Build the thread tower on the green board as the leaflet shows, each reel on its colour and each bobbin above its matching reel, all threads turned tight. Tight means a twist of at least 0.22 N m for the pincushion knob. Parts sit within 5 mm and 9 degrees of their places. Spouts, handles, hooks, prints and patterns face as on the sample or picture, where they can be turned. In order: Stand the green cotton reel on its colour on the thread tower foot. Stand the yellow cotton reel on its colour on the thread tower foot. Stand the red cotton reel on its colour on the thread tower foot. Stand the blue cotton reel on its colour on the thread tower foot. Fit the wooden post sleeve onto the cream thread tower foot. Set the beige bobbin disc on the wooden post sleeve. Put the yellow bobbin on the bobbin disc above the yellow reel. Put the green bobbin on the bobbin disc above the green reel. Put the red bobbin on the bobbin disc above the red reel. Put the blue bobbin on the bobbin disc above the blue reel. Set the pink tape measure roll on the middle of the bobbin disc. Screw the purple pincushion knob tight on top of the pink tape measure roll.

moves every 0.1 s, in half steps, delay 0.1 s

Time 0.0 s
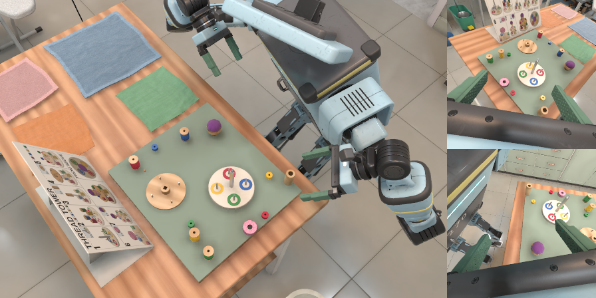C560 R512737462550565443445473421110e468760541 L557732367418557509515506599110e641766349

hold
B496497500
B487491500
B474483500
B464476500
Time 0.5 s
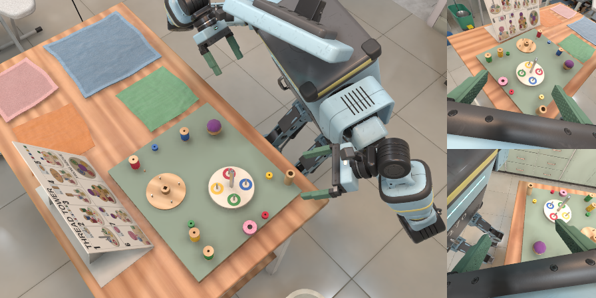C560 R514738467551565443445474421110e471760547 L559732372419557510515505599110e645766355

B458471500
B457471500
B461474500
B471480500
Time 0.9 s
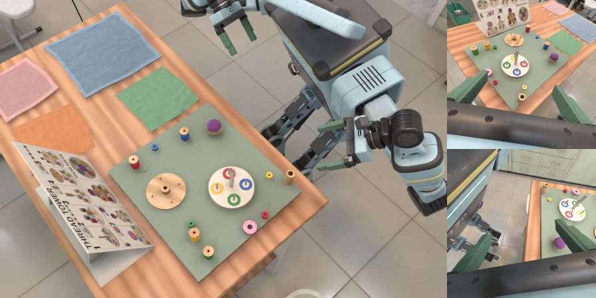C560 R527737488550565443445473421110e482760566 L572731392418557509515506599110e656766374

B482488500
hold
hold
hold
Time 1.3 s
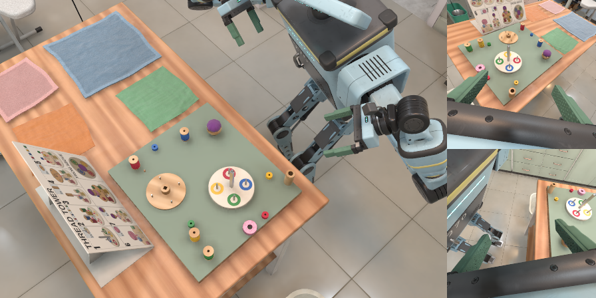C560 R529737492550565443445473421110e485760571 L574732396418557509515506599110e658766378

hold
hold
hold
hold
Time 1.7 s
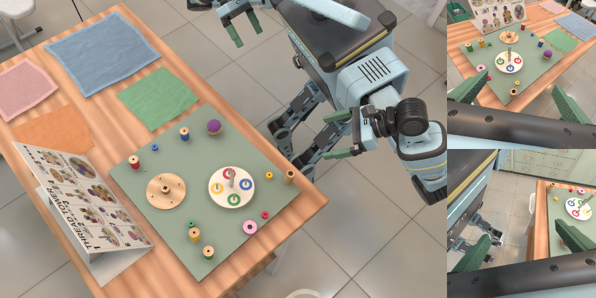C560 R529737492550565443445473421110e485760570 L574732396418557509515506599110e658766378

hold
hold
hold
hold
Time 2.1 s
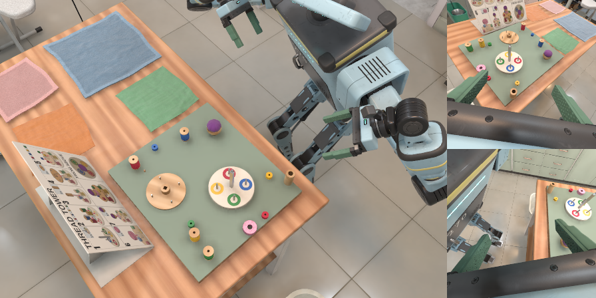C560 R529737491550565443445473421110e485760570 L574732396418557509515506599110e658766378

L499500498
L497500495503500500500
L494500492504498502500
L493500490504498502500
L491498487506498501500e489506495
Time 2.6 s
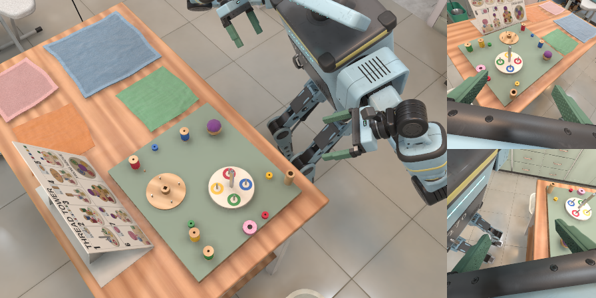C560 R529737491550565443445473421110e485760570 L573732395418556510514504599110e658766378

L486498483507498503500e487508495
L483500480510496503500e488510496
L481502477510496503500e488510496
L479500473510496503500e485508496
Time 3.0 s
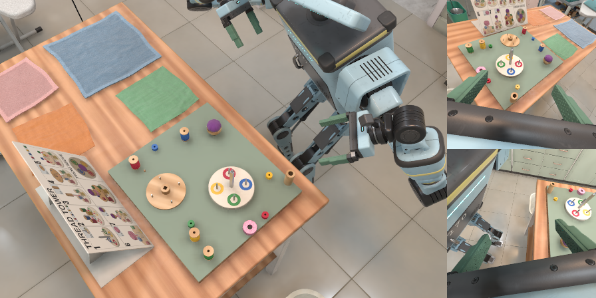C560 R529737491550565443445473421110e485760570 L570731391417554512512498599110e655768377

L476502470512494504500e485510496
L474504470514494502500e482512496
L470508468514494502500e479512495
L465508464514494502500e477510495
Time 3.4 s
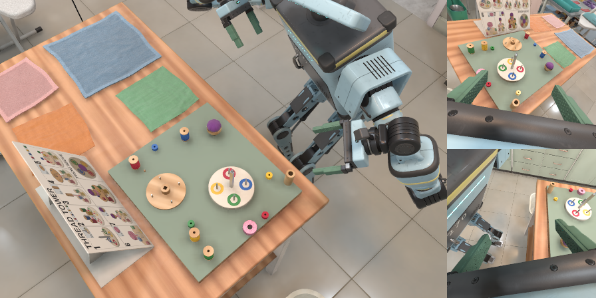C560 R529737491550565443445473421110e485760570 L565732385415551513509489599110e651770376

L460512465514494502500e477512495
L457512464514492502500e473510492
L457518464513492501500e471512494
L455520464513494501500e471508494
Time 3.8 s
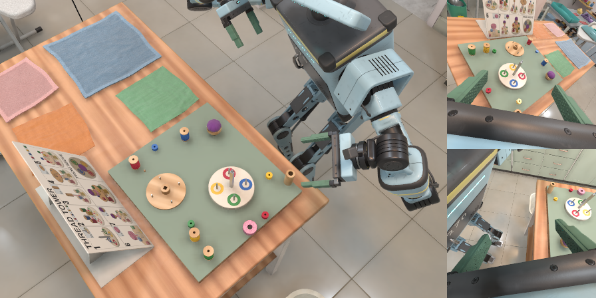C560 R529738491550565443445473421110e485760570 L556735377414549514504478598110e646772375

L449522463513494498500e465510493
L446526465512492496500e463506492
L442528467510492497500e465504493
L442532470509492496500e465504493
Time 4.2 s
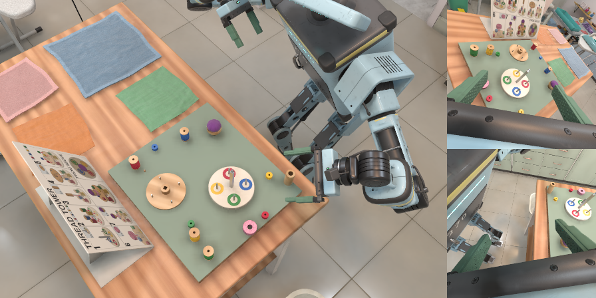C560 R529737491550565443445473421110e485760570 L545740369414549515499469595110e638773373

L440534471508492494500e461500493
L439532472507492493500e461496493
L437536474505492494500
L439540477503492493500
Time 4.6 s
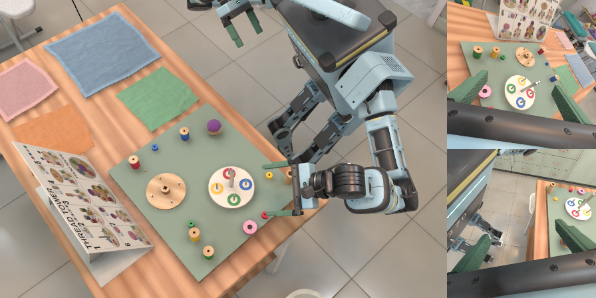C560 R529737491550565443445473421110e485760571 L531748362416552513492464593110e630773372

L442538477500492490500e464490494
L443538479500492490500e465484493
L446536479497492490500e467484494
L449536480495492489500e465484495
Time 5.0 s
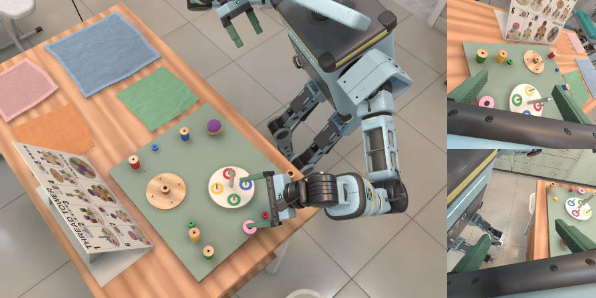C560 R529738491550565443445473421110e485760570 L519756358419558509484464592110e621770370

L453534479493492490500e468482496
L458534478493492490500e470482496
L462530478490492490500e470480496
L464526477490492490500e472478498
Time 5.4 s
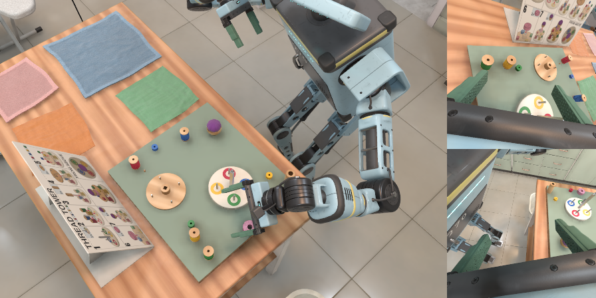C560 R529738491550565443445473421110e485760570 L509764353424565501476470592110e614766369

L468524476489492491500e474478499
L473522475489492491500e477478499
L477520475489492491500e477480499
L481514474487492492500e482478498
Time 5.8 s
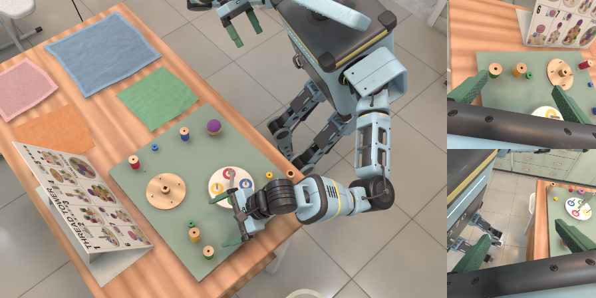C560 R529738491550565443445473421110e485760570 L502769348429570492469480593110e608761369

L485512476487492492500e484478499
L487508475488494494500e486480500
L491506477490494493500e486480500
L492506479491494494500e488484501
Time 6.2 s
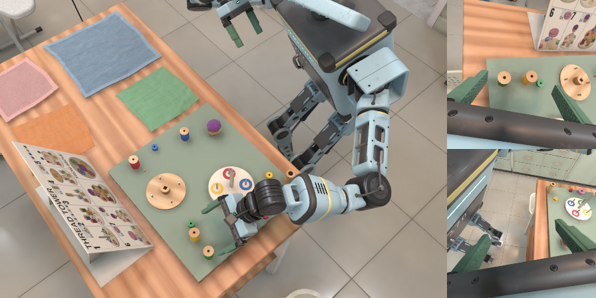C560 R529737491550565443445473421110e485760570 L499772342434573482463490592110e605757369

L493504480491496494500e488486501
L496502481492496496500e493488500
L498502484493496497500e497488500
L499500488494498499500
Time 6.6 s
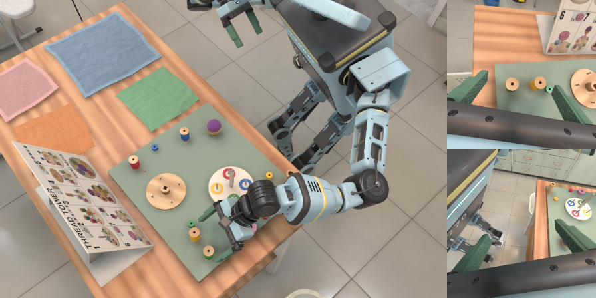C560 R529738491550565443445473421110e485760570 L497773338437574475460497592110e603754369

L499498491496498498500
hold
hold
hold
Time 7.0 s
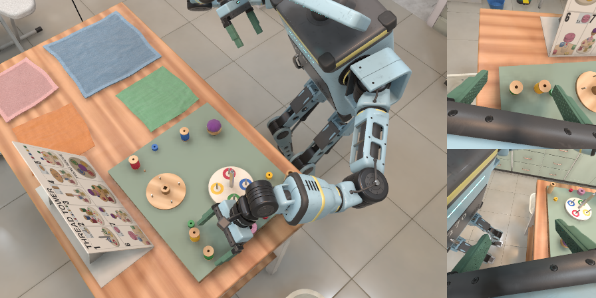C560 R529738491550565443445473421110e485760570 L497773336439574472459500591110e603753369

L500500500498500501460
L500500500498500501460
L500502500500500500460
L500502500502500499460
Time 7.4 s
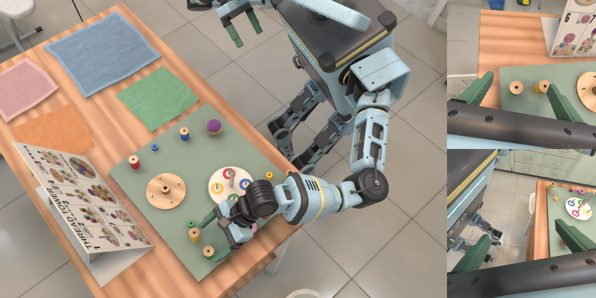C560 R529737491550565443445473421110e485760570 L497773336438573472459500591077e603754369

L500500500500500500469
hold
L500500500500500500500
hold
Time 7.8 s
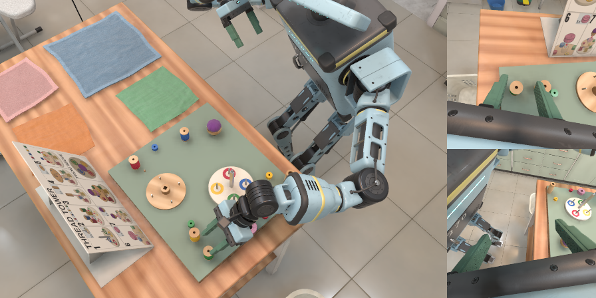C560 R529737491550565443445473421110e485760570 L497773336438574472459500591046e603754369

L499512498
L498532497
L497552495
L493562493
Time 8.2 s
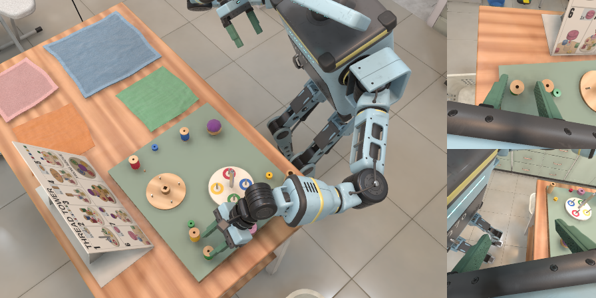C560 R529737491550565443445473421110e485760570 L497779336438574472459500591046e603756370

L494560495
L496550498
L499534498
L500524500
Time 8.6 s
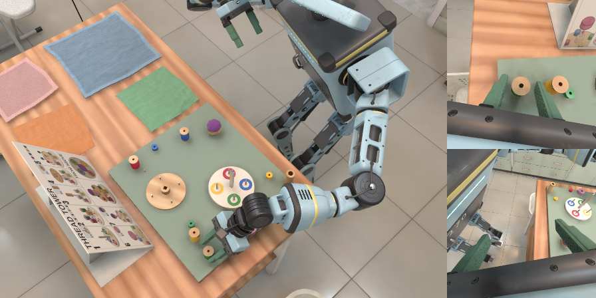C560 R529737491550565443445473421110e485760570 L496790335438574472459500591046e603760370

L500512500
hold
hold
L500500500500500500474
hold
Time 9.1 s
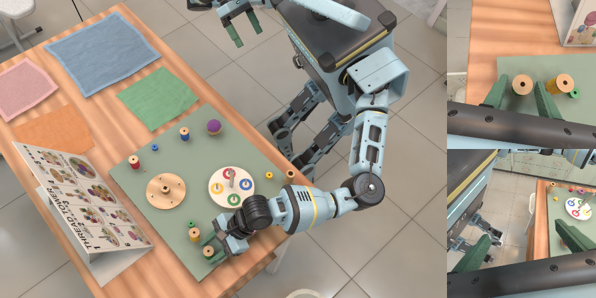C560 R529737491550565443445473421110e485760570 L496791335438574472459500591046e603761370

hold
hold
hold
hold
L503484508
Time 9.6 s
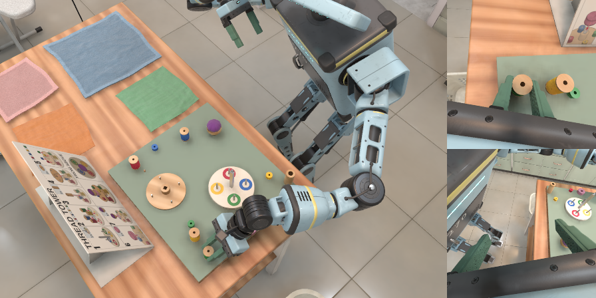C560 R529737491550565443445473421110e485760570 L496791335438574472459500591029e603761370

L508468519
L518456539
L527456559
L536460578
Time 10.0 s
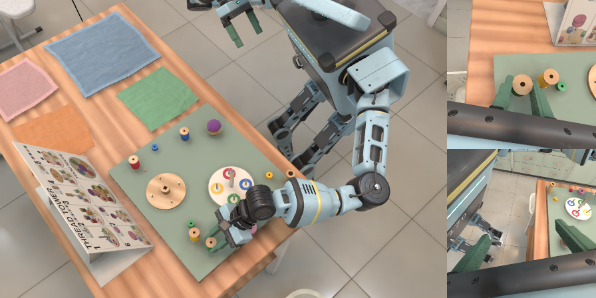C560 R529737491551565443445473421110e485760570 L499783343438573472459500591029e608758369

L541466589500500500500
L544472596e535484495
L541476596e529486496
L537484587e520490498
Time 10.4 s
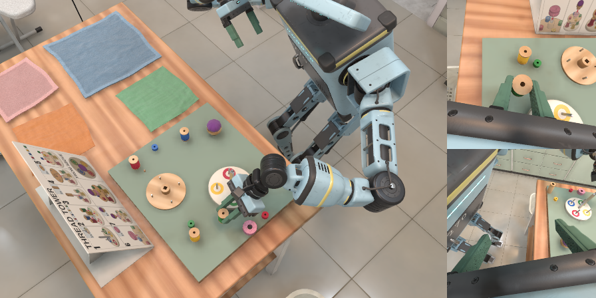C560 R529737491551565443445473421110e485760570 L508776363438573472459500591029e616755368

L532492573e512494499
L524502554e507498500
L516504540
L509508523
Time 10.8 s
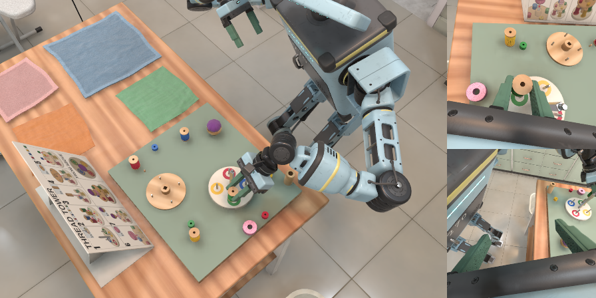C560 R529737491550565443445473421110e485760570 L514776376438573472459500591029e618755367

L504510509
L501506502
hold
hold
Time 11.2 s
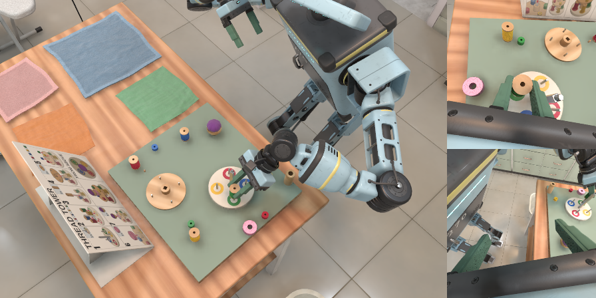C560 R529738491550565443445473421110e485760570 L514777377438573472459500591029e619755367

L500502500
L500504500
L501508502
L501510502
L500510500
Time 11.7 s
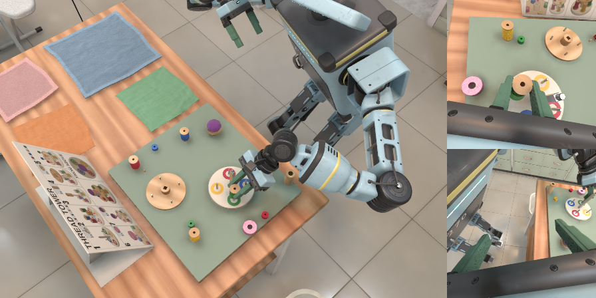C560 R529737491550565443445473421110e485760571 L514778377438573472459500591029e619755368

L500510500
L500512500
L500512500
L500512500
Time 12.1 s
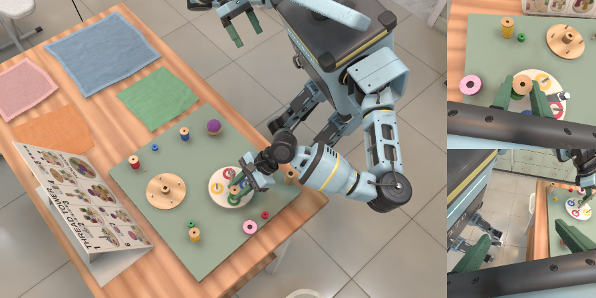C560 R529737491550565443445473421110e485760571 L514781377438573472459500591029e619756368

L500512500
L500512500
L500510500
L500512500
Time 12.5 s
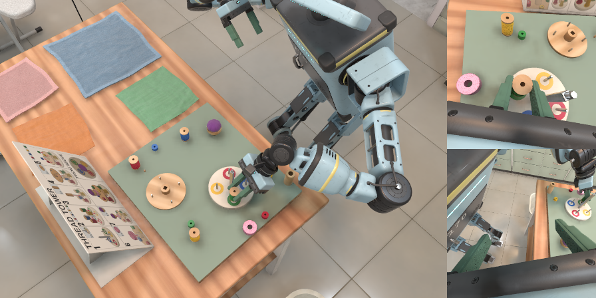C560 R529737491550565443445473421110e485760571 L514783377438573472459500591029e620757368

L500512500
L500512500
L500510500
L500510500
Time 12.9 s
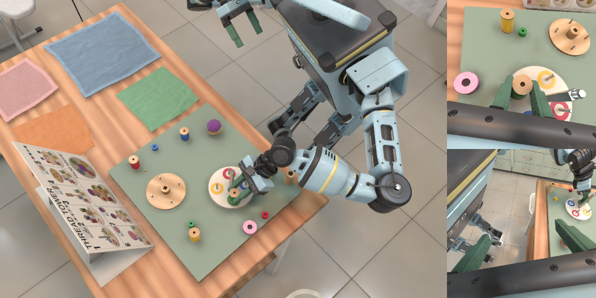C560 R529737491550565443445473421110e485760571 L514786377438573472459500591029e620758368

L500510500
L499508498
hold
hold
L500502500
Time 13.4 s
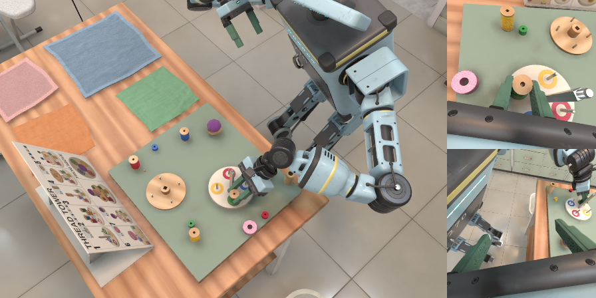C560 R529737491550565443445473421110e485760571 L514787377438573472459500591029e620758368

L500502500500498500510
L500502500500500500506
hold
L500500500500500500500
hold
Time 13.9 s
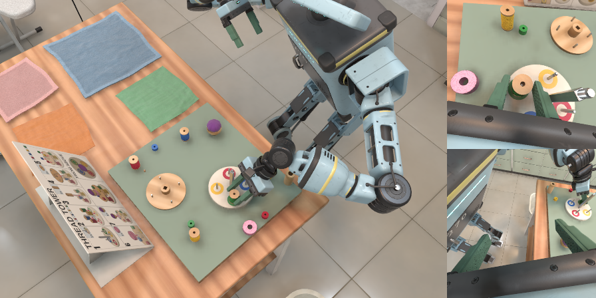C560 R529738491550565443445473421110e485760570 L514787377438573472459500591039e620758368

L500500500
hold
hold
L500484500
L499468496
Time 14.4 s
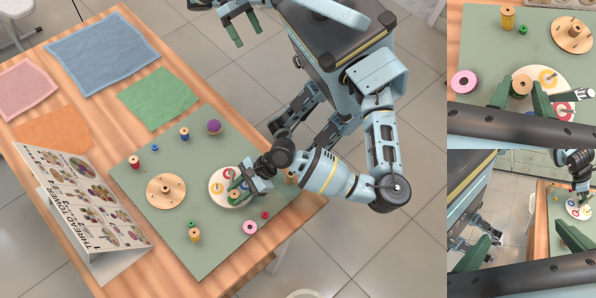C560 R529737491550565443445473421110e485760570 L514787377438574472459500591035e620758368

L499458481
L498458462500496500500
L491468435500490500500
L480480416500486500511
